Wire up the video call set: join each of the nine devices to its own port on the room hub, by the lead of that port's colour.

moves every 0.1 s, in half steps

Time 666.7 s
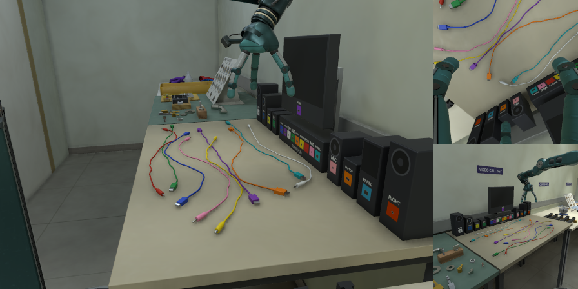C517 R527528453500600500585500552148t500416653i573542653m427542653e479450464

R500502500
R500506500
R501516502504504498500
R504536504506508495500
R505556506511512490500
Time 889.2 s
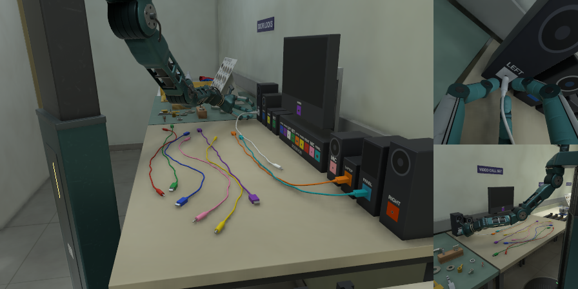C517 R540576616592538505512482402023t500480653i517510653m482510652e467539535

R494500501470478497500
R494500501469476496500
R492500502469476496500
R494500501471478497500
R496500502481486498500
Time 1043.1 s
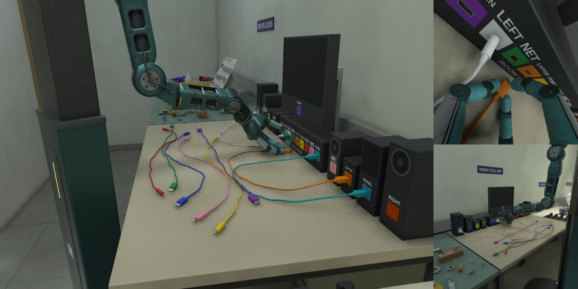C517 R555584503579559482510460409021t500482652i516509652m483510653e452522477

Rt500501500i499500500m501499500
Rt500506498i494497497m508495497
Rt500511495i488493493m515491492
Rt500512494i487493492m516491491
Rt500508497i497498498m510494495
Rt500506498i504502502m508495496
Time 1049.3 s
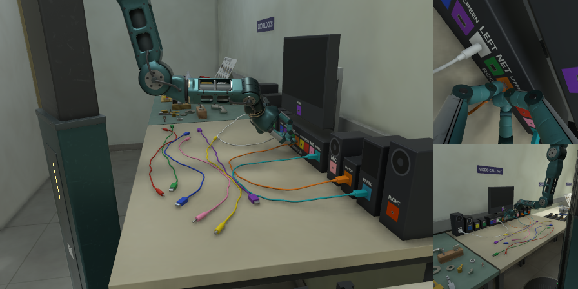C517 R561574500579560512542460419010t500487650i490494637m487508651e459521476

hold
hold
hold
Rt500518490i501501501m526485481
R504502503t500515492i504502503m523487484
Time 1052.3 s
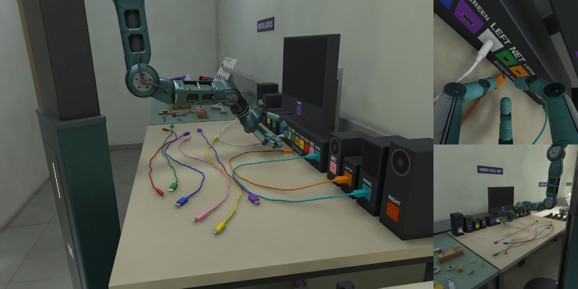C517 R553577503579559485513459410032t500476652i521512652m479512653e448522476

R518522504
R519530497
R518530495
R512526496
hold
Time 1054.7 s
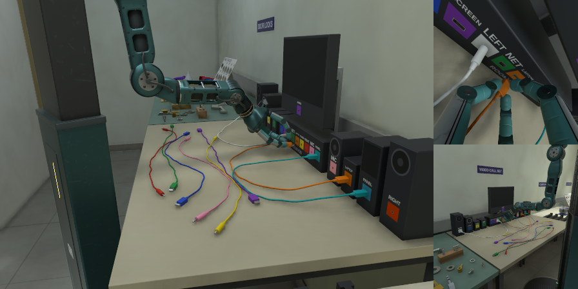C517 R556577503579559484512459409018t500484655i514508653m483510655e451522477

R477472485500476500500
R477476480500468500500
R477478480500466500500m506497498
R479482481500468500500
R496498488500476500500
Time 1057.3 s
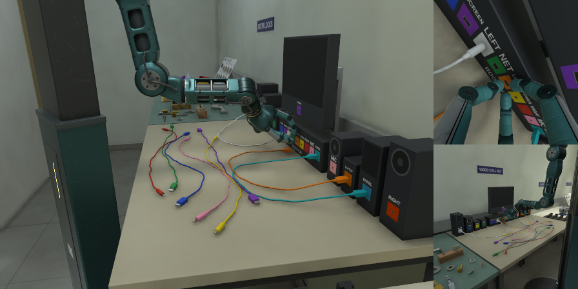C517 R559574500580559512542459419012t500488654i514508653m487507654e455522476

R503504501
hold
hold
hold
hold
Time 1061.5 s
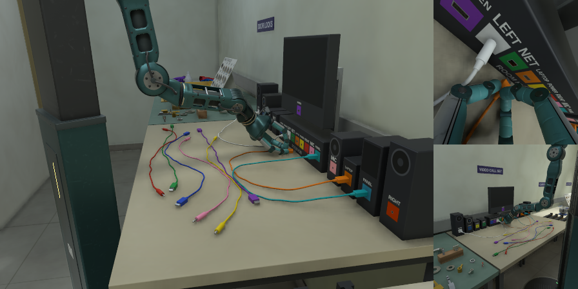C517 R558584503579559485512460409007t500483652i498499643m485509652e454522478

Rt500510496i504502503m513492493
Rt500507497i509505506m509495496
hold
R500502500t500509496i502501501m512493494
R492498497500504500500t500511495i497498498m514492492
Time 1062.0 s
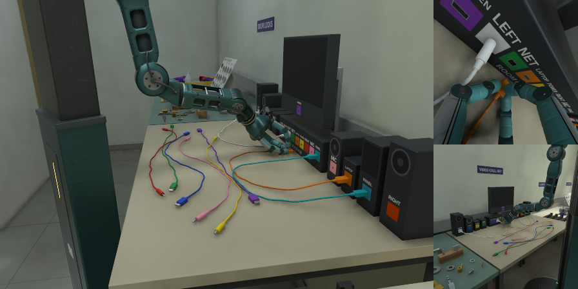C517 R557584502579559484512460409010t500483652i505503648m485509653e454522478

R480494496499508498500t500510496i498499499m512493494
R463494494499512498500t500507497i502501501m510494495
R448496490500516500500
R440500488500520500500
R440502488502520499500
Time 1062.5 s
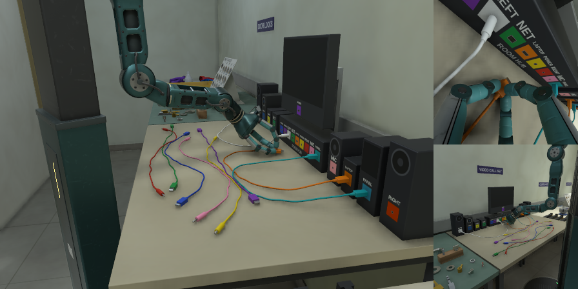C517 R546582500576559474499460409011t500483653i506503648m485509653e444522475

R447502489502516499500
R457504490500514500500
R470508493500510500500
R479510497500508500500
R490506498
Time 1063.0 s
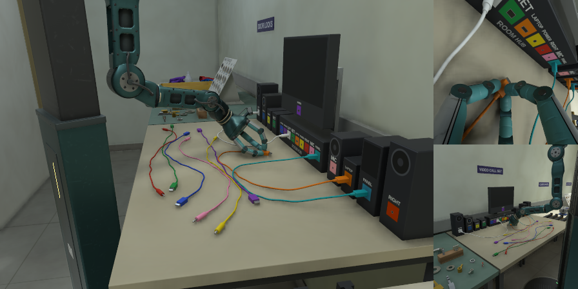C517 R536583498574559466490460409011t500483653i506503648m485509653e437522471

R496504500
hold
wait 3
R500504500
R499504498
hold
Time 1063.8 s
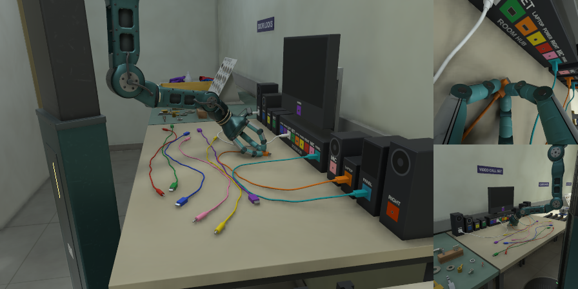C517 R536583497573559466490460409011t500483653i506503648m485509653e437522471

hold
hold
Rt500504499m505497498
Rt500501500m501500500
Rt500499500i501501500m499500500
Rt500498499i502501500m499501499
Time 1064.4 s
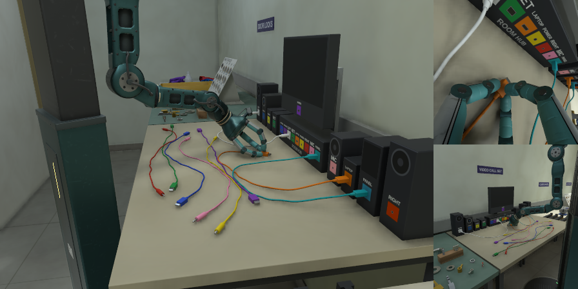C517 R536583497574559466490460409013t500481653i506504648m483510653e437522471

Rt500498499i503502500m499501499
Rt500497500m498501500
Rt500496500i503502500m497502500
Rt500496500
Rt500496500m497502500
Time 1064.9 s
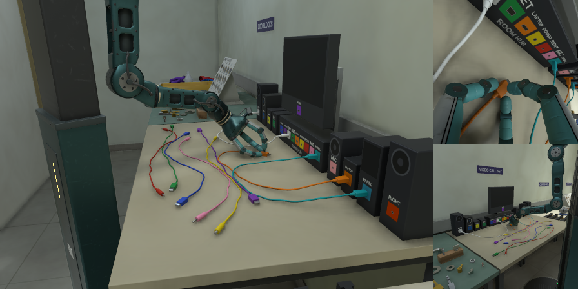C517 R536583497574559466490460409020t500478652i510506648m481511652e437522471

Rt500496501
Rm497502500
Rm497502501
R500500500t500499501i509505504m499501501
R500490500500500504500t500502499i504502502m504498498
R501484502503502510500t500508497i496498498m511494495
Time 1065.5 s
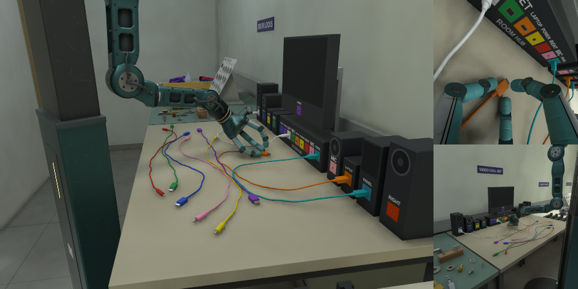C517 R536582497572560466491460409024t500478652i515509650m482511651e437522471

R502484504508502516500t500511496i490494495m514492494
R502486504513502525500t500509496i489494494m512493494
R501486502514502531500t500494503i510505504m492505504
R504488503514500533500i513507506
R503492501517500534500
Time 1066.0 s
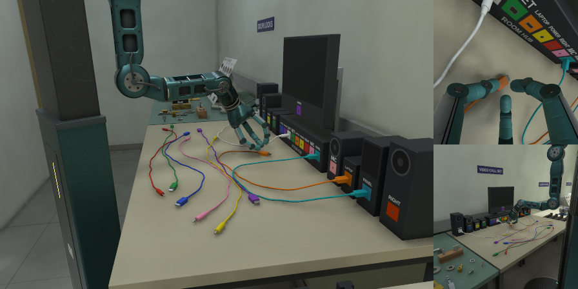C517 R535579498554580474499470405023t500479652i517510651m483510651e441522474

R502496499517500534500
R501498497515500535500
R499502498515500535500
R499502498518500536500
R500506496517500534500
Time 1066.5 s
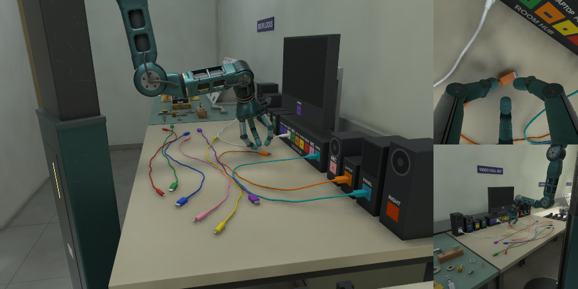C517 R535578498530594486506484401028t500478652i519511652m481511652e454522477

R500506496515500530500
R498506496512498528500
R499504498509498522500
R499508498508500516500
R499514498
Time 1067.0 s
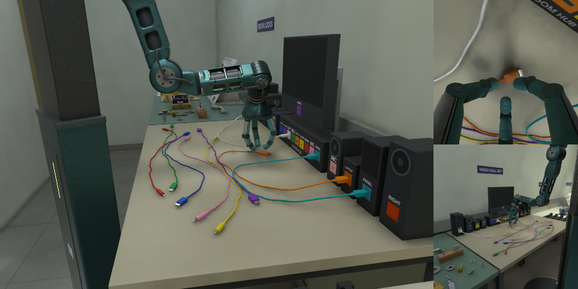C517 R534580498507600497509497400028t500478652i519511652m481511652e465520477

R499514498502500504500
R500508500
hold
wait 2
Rt500504500i508504500m506497500
hold
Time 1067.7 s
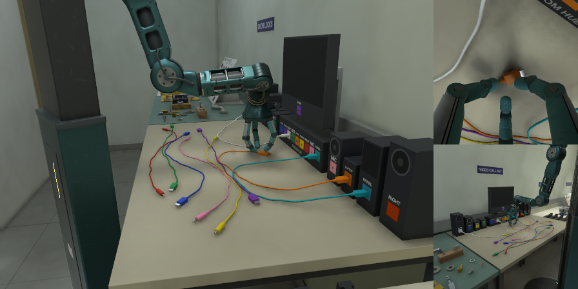C517 R534581498506600497509497400027t500480652i523513652m483510652e466520477

Ri508504500
Ri509505500m502499500
Ri509505500
hold
hold
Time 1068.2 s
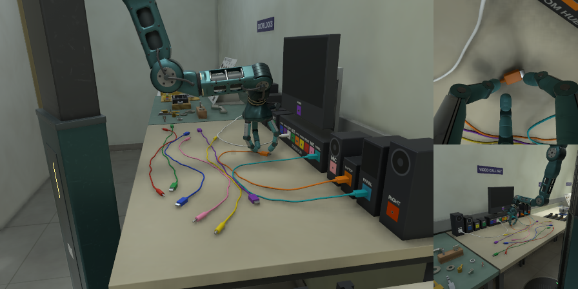C517 R534581498506600497509497400033t500482652i535520652m486508652e466520477

hold
hold
R502502504501508502500
R503504505501514502500
R504506507501518502500
R504506507501516502500
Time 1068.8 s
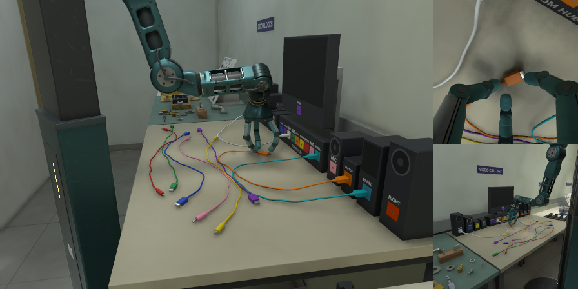C517 R534582499505600497500497400033t500482652i535520652m486508652e466520477

R502508504501510502500
R501512502
R500512500
R500510500
hold
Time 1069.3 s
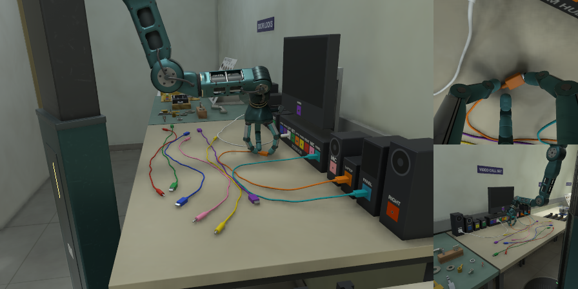C517 R534584499504600498496498400033t500482652i535520652m486508652e466520477

R500506500
hold
hold
hold
R500504500504502503500i500500501
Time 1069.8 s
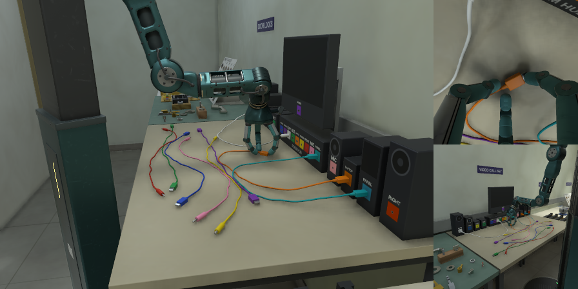C517 R534584499504600498496498400033t500482652i535520652m486508652e466520477

R500504500504502504500
R500504500503500505500
Ri499499500
Ri498499500
Ri498499499
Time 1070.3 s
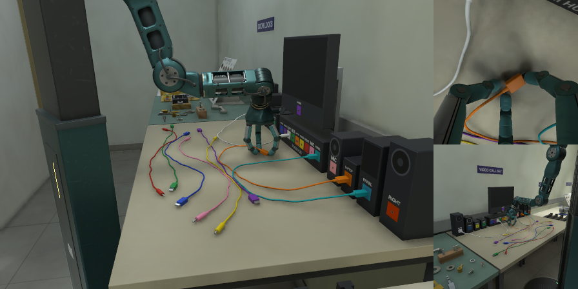C517 R534584499501600500496500400033t500482652i535520653m486508652e467520477

Rt500506500m505497500
hold
Ri500500499
Ri501501500
Rt500501500i503501500
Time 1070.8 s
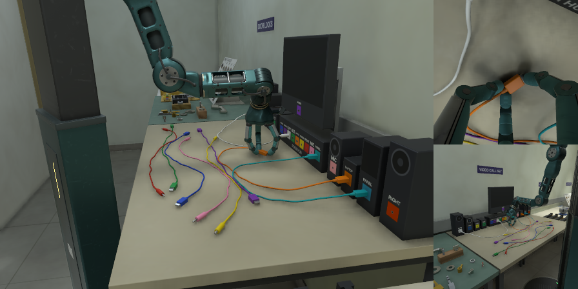C517 R534584499501600500496500400026t500487653i534520652m490506653e467520477

Rt500502500i503502501m502499500
Ri501501501m503498500
Rt500503499
Rt500503498i499499500m504498498
hold
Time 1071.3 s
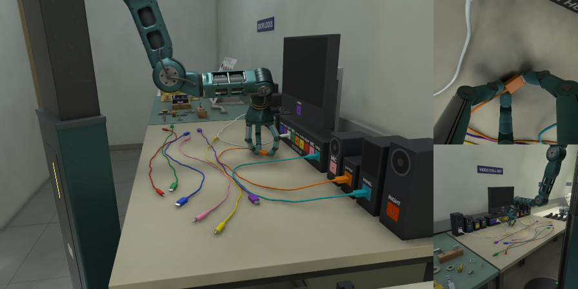C517 R534584499501600500496500400026t500488653i537521653m491505653e467520477

Rt500503498m503498497
Rt500502498m502499497
hold
hold
hold
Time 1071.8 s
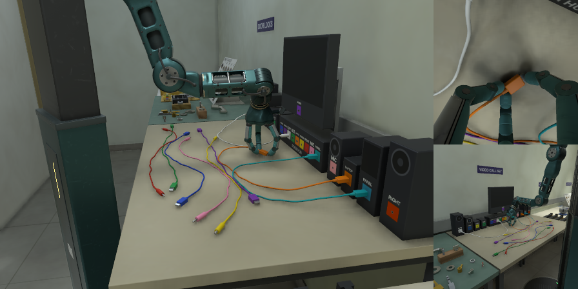C517 R534584499501600500496500400026t500488651i536521653m491505651e467520477

Rt500502502m505497500
Rt500506501m506497500
Rt500508500
Rt500508499i499499500m507496499
Rt500508497i498499500m508495497
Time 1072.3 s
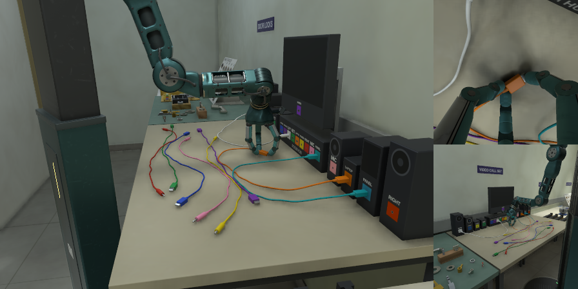C517 R534584499501600500496500400025t500490655i536521653m491505655e467520477

Rt500508494i497498500m509495495
hold
hold
hold
Rt500493503i500500499m497502500
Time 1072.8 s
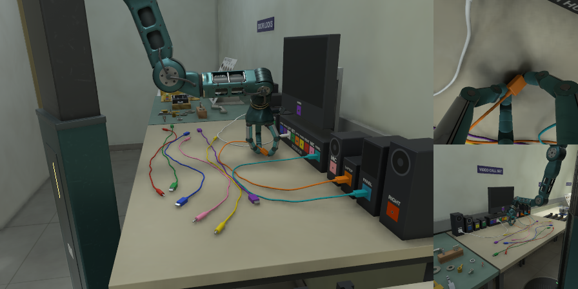C517 R534584499501600500496500400017t500495650i535520653m496502652e467520477

Rt500491504m494503501
hold
Rt500499500m498501501
R500502500498500496500t500502499m501500500
R498502501495500489500t500503499
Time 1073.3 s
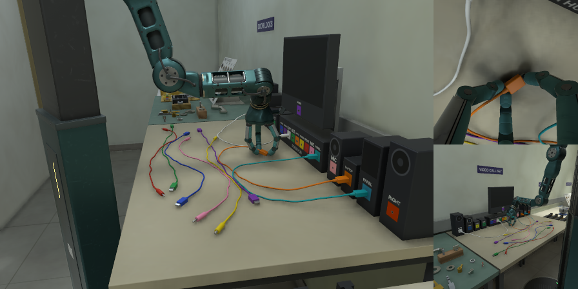C517 R534584499502600499496499400025t500488653i535520652m491505653e467520477

R496502502488500481500t500502499
R496500504483500475500t500502499
R496500504481502471500
R495502503480500470500
R495504503480500470500
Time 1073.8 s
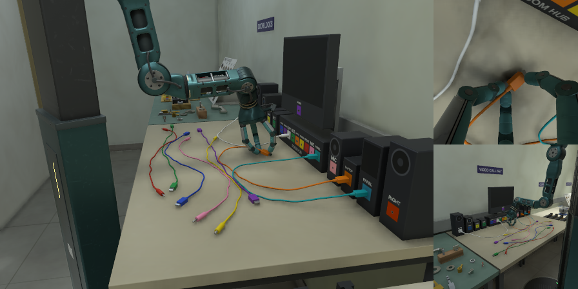C517 R534584499521597487494488401023t500490652i535520652m492505653e455522477

R495504503478500471500
R496502504480500470500
R496502504480500470500
R495504503480500470500
R495506503480500470500
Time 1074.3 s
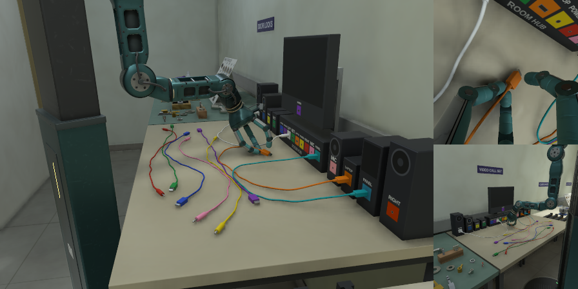C517 R533584500546584470488472405023t500490652i535520652m492505653e444522475

R496506502480500470500
R496506502480500470500
R495506503478500471500
R495506503478500471500
R497506504481500471500
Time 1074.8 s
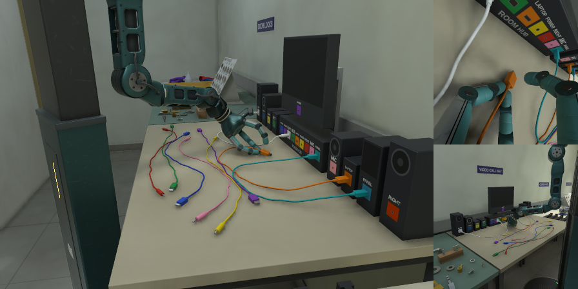C517 R533584500567559455477458412023t500490652i535520652m492505653e441522472

R498506501486500476500
R501502502489500483500
R500502500
hold
R499502498500500500500
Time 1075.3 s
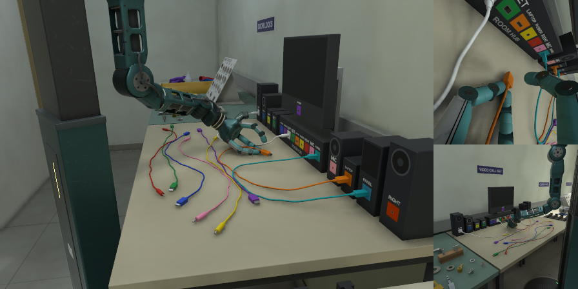C517 R533584500574546451472454415023t500490652i535520652m492505653e442522472

hold
Rt500502500i494496500m503499498
Ri495497502
Ri495497502m502499499
Ri494497502
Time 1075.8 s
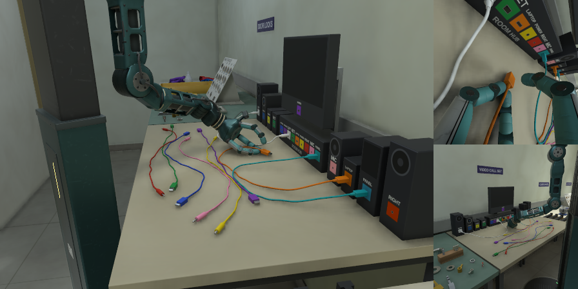C517 R533584500574546451472455415018t500491653i531518654m493504652e442522472

Rt500502500i494497502
Ri494497501
Rt500503499i494497501
Ri494496500
Rt500502498i493496500
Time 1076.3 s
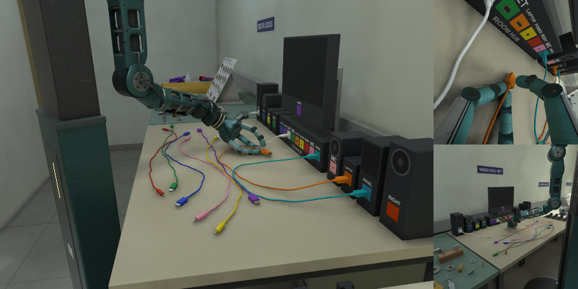C517 R533584500574546451472455415011t500492653i522513656m493504652e442522472

Rt500501498i492495499m503498498
Rt500500498i492495498
Rt500499500i491495497m502499499
Rt500499501i492495498
Rt500497502i494497498m498501502
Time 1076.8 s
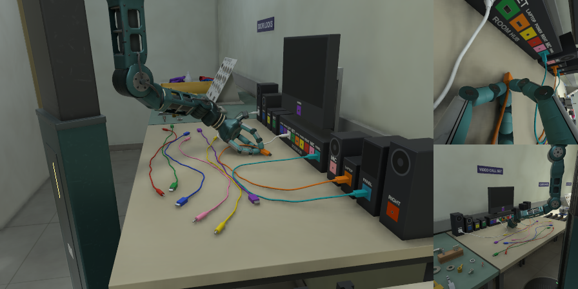C517 R533584500574546451472455415003t500492652i512507654m494503651e442522472

Rt500496502i491495497m497502502
Rt500495502i490494496m496502503
Ri490494495m499501501
Rt500500499i492495495m501499499
Rt500503498i500500499
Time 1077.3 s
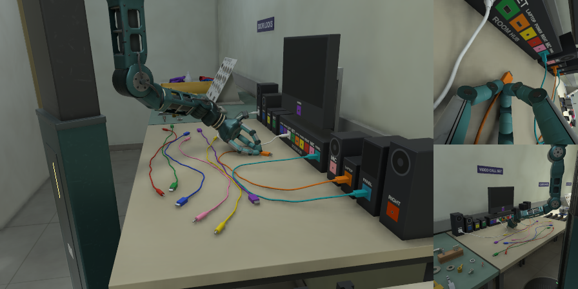C517 R533584500574546451472455415002t500487654i503501650m490506654e442522472

Rt500504498i504502502m503498498
Rt500503499
Ri503502502
Rt500501500
hold
hold
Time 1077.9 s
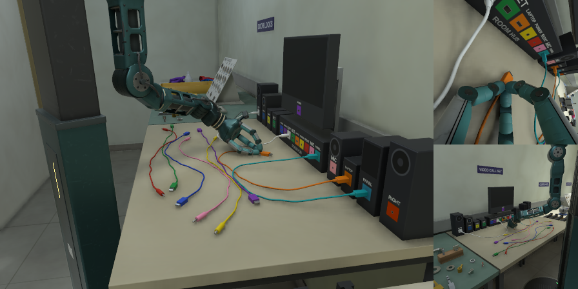C517 R533584500574546451472455415002t500490653i507504653m492505653e442522472

R500500500
R500498500
R500496500
R500496500
R500496500
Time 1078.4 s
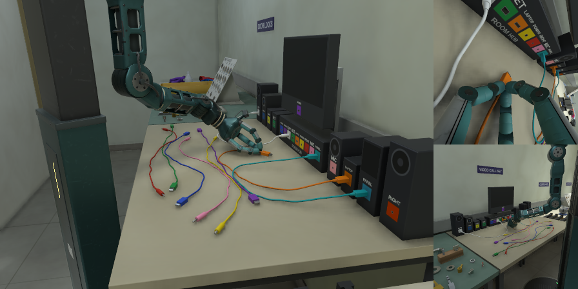C517 R533583500574546451472454415002t500490653i507504653m492505653e442522472

hold
hold
hold
hold
hold
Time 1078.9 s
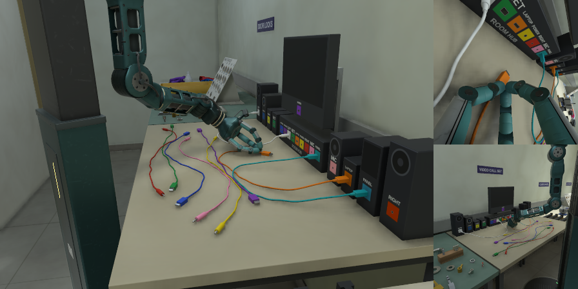C517 R533583500574546451472454415002t500490653i507504653m492505653e442522471

hold
hold
hold
Ri501501500m500500499
R500496500502500504500t500495500i506503500m495503500
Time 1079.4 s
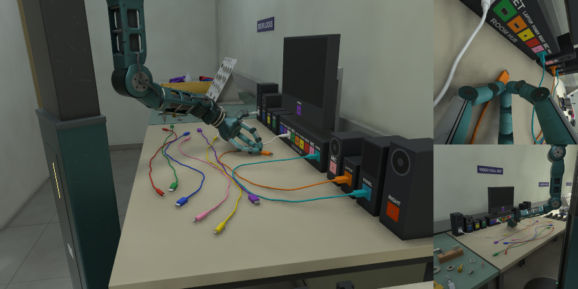C517 R533582500574546451472454415003t500490653i508505653m492505652e442522472

R501490502505502509500t500493500i507504500m493504500
R503488501510504515500
R504488504513502521500
R506490504518502527500
R508490503520502530500
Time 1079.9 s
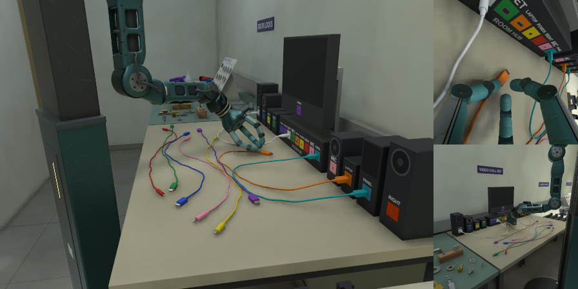C517 R533580501565561455477459412017t500483653i514508653m485508653e441522472

R507492501521502532500
R507494501522500534500
R508496498522500534500
R510496497522498534500
R509496495523498533500
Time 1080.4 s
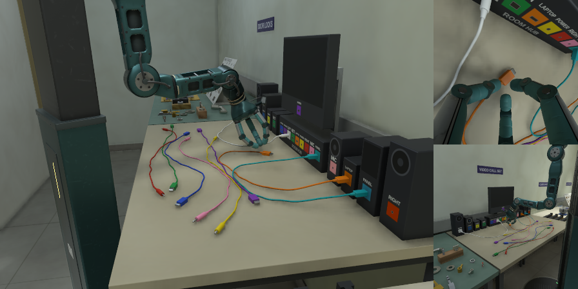C517 R535578501540587471489473404017t500483653i514508653m485509653e447522476

R508498494523498533500
R506502495523498533500
R508504494523498533500
R507508492522498531500
R504508491519498529500
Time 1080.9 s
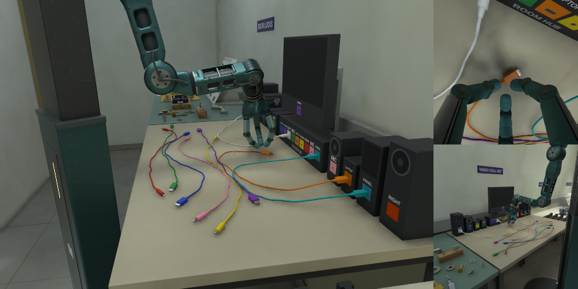C517 R536579500514599491497491400017t500483653i514508653m485509653e461521478

R504508494516498523500
R503506496513500518500
R501510497508500512500
R499512498
R499512498501500502500
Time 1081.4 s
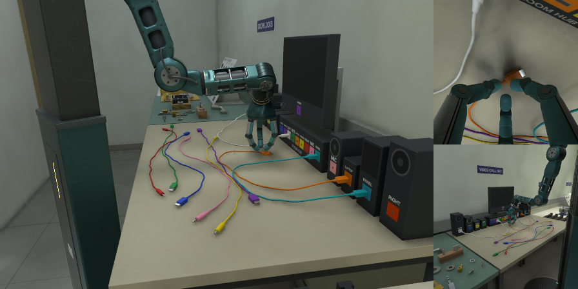C517 R536581499502600499498499400017t500483653i514508653m485509653e468519477

R500506500
hold
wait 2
Ri506503499
hold
Ri506503499
